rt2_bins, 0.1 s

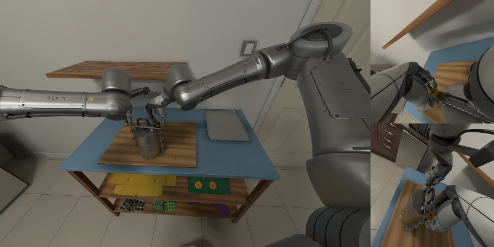R 594 -7 211, 0 0 -100, 65 76 0, 21, tips 16 33 135, 26 70 136, 7 69 135, -11 43 71. L 639 121 212, 0 0 -100, -90 -44 0, 21, tips 16 -33 134, 26 -70 135, 7 -70 136, -11 -44 71. Base. Head -14 38. Camera 140 -20 552, 76 -19 -62, -24 -97 0

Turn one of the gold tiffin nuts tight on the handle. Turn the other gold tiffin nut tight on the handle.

0 128 128 128 128 128 128 241 128 128 127 128 126 128 128 128 128 128 128 128 128 128 128 128 128 128 208 128 128 128 128 128 128 128 130 128 128 128 128 128 128 128 128 128
